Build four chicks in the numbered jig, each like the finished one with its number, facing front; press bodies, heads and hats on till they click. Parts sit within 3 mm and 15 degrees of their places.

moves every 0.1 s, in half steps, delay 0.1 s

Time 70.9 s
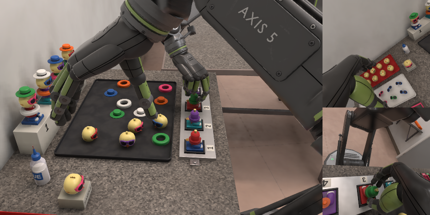C533 R525619458500600500574500433034t515522625i524571626m506570626r490542558l478541553e555554523 L481559340501600500600499493096t515512623i521394624m504394625r487393622l472396602e553542288

R476448523500528500500i500499500r500500502l501497504
R457462539500548500500l501499504
R445476551500560500500r500500502l501499503
R439486557500566500500r500500502
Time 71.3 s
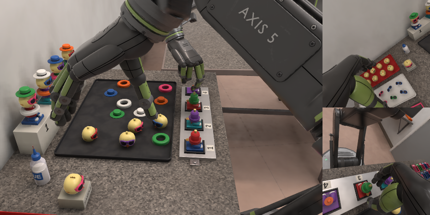C533 R520609463500600500559500420033t515523625i523571626m506571626r490541562l479539557e558549527 L481559340501600500600499493096t515512623i521394624m504394625r487393622l472396602e553542288

R439496557500568500500r500500502l500500501e527492518
R438500555501568502500r500500502
R438504555501568502500
R440508556500566500500
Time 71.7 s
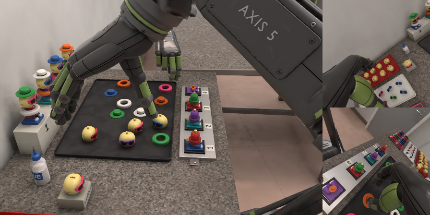C533 R506607475500600500513500401033t515523625i524571626m506571626r490541564l479539559e565548531 L481559340501600500600499493096t515512623i521394624m504394625r487393622l472396602e553542288

R440510556500566500500r500499501
R440514554501568502500
R440518554501568502500e504498503
R441520553503566501500e500494500
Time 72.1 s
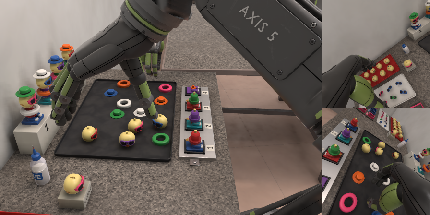C533 R493610487500600500463500407033t515523625i524571626m506571626r490540566l478539559e568549533 L481559340501600500600499493096t515512623i521394624m504394625r487393622l472396602e553542288

R446522549503560501500e494498496
R455522540501550502500e486500494
R476514523501528502500
R494502505
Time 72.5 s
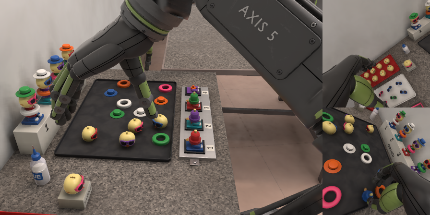C533 R481615497501600500427500432033t515523625i524570626m506571626r490540566l478539559e567548533 L481559340501600500600499493096t515512623i521394624m504394625r487393622l472396602e553542288

hold
R504498498500500500500
R502502499
R502522499
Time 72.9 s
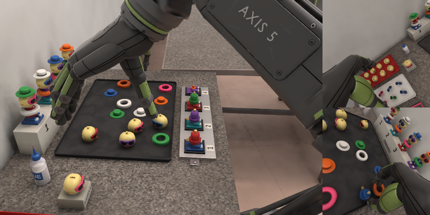C533 R480616498500600500424500435033t515523625i524570626m506571626r490540566l478539559e567548533 L481559340501600500600499493096t515512623i521394624m504394625r487393622l472396602e553542288

R503542496
R503546496
R502534499t500506500i500493500m500494500
R503518501
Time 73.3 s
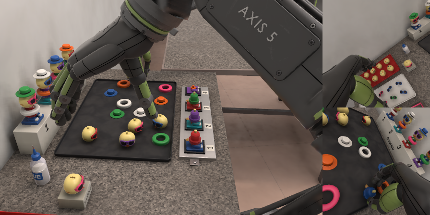C533 R480623498500600500424500435033t515523625i524571626m506571626r490540566l478539559e566551532 L481559340501600500600499493096t515512623i521394624m504394625r487393622l472396602e553542288

Ri500493500m500494500
Rt500505500i500493500m500494500
R502498499t500505500i500493500m500494500
Rt500500499i500493499m500499499
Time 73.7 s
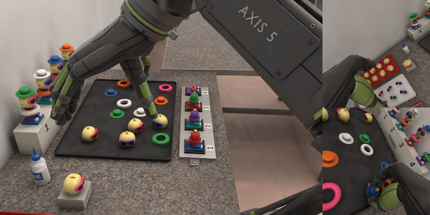C533 R480626498500600500424500435020t515528625i524563626m506565626r490540566l478539559e566553531 L481559340501600500600499493096t515512623i521394624m504394625r487393622l472396602e553542288

Rt500505498i500497498m500497498
Rt501512497i499496498m500495497r500501498l500500498
R504494498500502500500t502518495i499495497m499493497r500500497l501500497
R512472497500510500500
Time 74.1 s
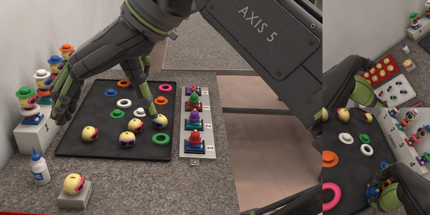C533 R480626498500600500424500435018t515528624i524559625m507563625r490540566l478539559e565553531 L481559340501600500600499493096t515512623i521394624m504394625r487393622l472396602e553542288

R522452494500520500500t502515496i498492498r500500497l501501497
R538450491502532499500t502514496i498491498r500500497
R550460484502542499500t502513496l501501498
R556468482500550500500r500500497l500500498
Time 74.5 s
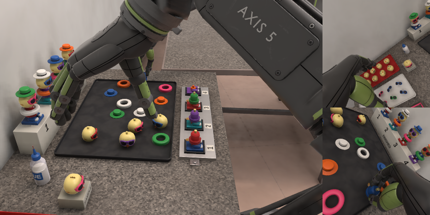C533 R484618497501600501416501446015t515531624i524561626m506562625r490540562l479540555e571547535 L481559341501600500600499493096t515512623i521394624m504394625r487393622l472396602e553542288

R557476481497552499500
R557484481499554498500t502514496i498491497r500501497l500500498
R564488480500560500500
R569490477500564500500
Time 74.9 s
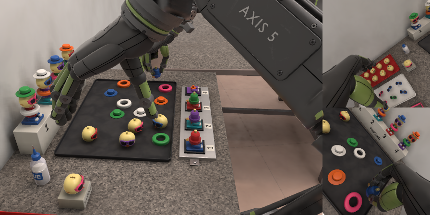C533 R497613493501600500402501481015t515530624i524560626m506562625r490540559l479540553e581544539 L481559340501600500600499493096t515512623i521394624m504394625r487393622l472396602e553542288

R571492477500568500500r500501498l500501499
R571494477500568500500
R571498477500568500500
R569500477501566497500r499501499l500501499e453506485
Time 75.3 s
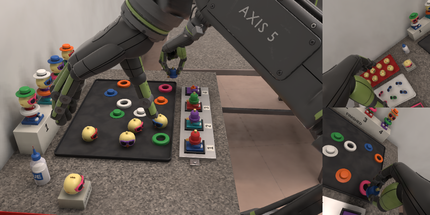C533 R512612488500600500405500530015t515530624i524560626m506562625r490541557l479541552e582546539 L481559340501600500600499493096t515512623i521394624m504394625r487393622l472396602e553542288

R567504478501562497500e442506477
R560504482502556499500
R539502490502536499500
hold
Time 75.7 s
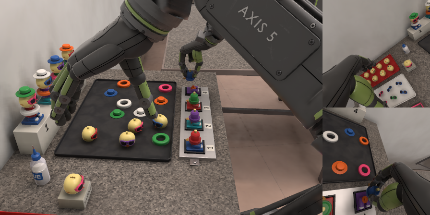C533 R525612484499600500427499569015t515530624i524560626m506562625r490542556l478542551e573548535 L481559340501600500600499493096t515512623i521394624m504394625r487393622l472396602e553542288

hold
hold
hold
hold
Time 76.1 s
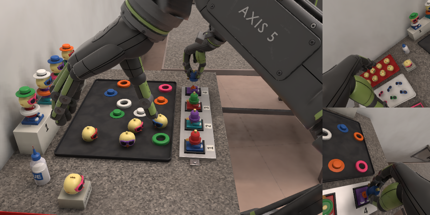C533 R527613483500600500432500573015t515530624i524560626m506562625r490542556l478542551e571549534 L481559340501600500600499493096t515512623i521394624m504394625r487393622l472396602e553542288

R502500499499500498500
R501500497
hold
hold
hold
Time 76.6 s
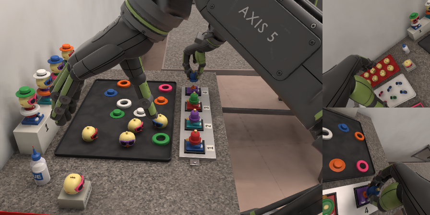C533 R527613483500600500432500573015t515530624i524560626m506562625r490542556l478542551e570549534 L481559340501600500600499493096t515512623i521394624m504394625r487393622l472396602e553542288

R505510502503502505500
R507518501503502512500
R504518500
R502516499
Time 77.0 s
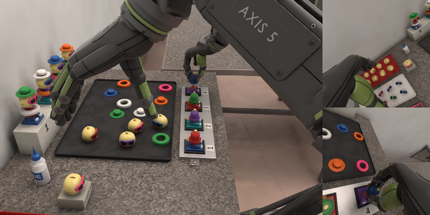C533 R527616483496600501432496573015t515530624i524560626m506562625r490542556l478542551e570551534 L481559340501600500600499493096t515512623i521394624m504394625r487393622l472396602e553542288

R502516499
R502514499
R503508501
hold
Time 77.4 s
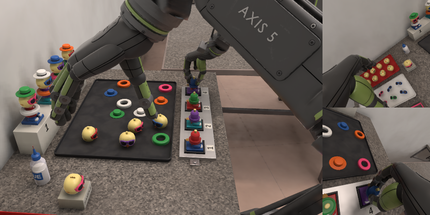C533 R527619483495600502432496573015t515530624i524560626m506562625r490542556l478542551e569553533 L481559340501600500600499493096t515512623i521394624m504394625r487393622l472396602e553542288

hold
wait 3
R501496502i498490496m501495498r500501500
hold
hold
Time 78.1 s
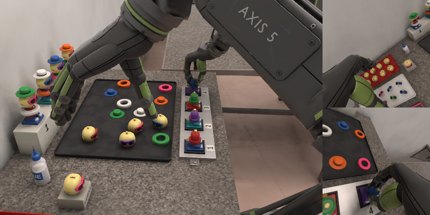C533 R527619483495600502432496573015t515530624i524560626m506562625r490542556l478542551e570553534 L481559340501600500600499493096t515512623i521394624m504394625r487393622l472396602e553542288

hold
R502506499501502502500
R502512499
R503514501
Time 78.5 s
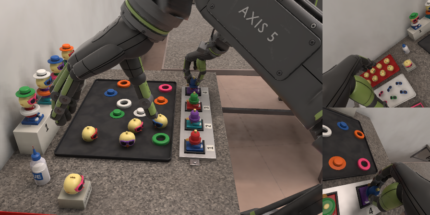C533 R527619483495600502433495574016t515530624i523560626m507562625r490543556l478542551e569553533 L481559340501600500600499493096t515512623i521394624m504394625r487393622l472396602e553542288

R503516501
R503518501
R503516501t502514496i499492498m499494499
R503508501
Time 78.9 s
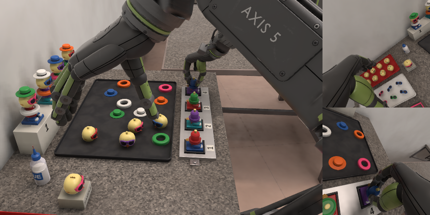C533 R527620483494600502433494574016t515530624i523560625m507562624r490543556l478542551e569554533 L482559340501600500600499493096t515512623i521394624m504394625r487393622l472396602e553542288

R503500501
R503496501
R503492501
hold
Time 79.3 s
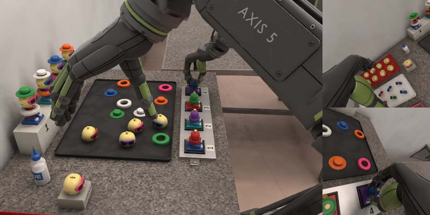C533 R527620483495600502433495574015t514530624i524560626m506562625r490543556l478542551e569554533 L481559340501600500600499493096t515512623i521394624m504394625r487393622l472396602e553542288

hold
hold
hold
R501500502
R501502502t501511497i499494498m500495498
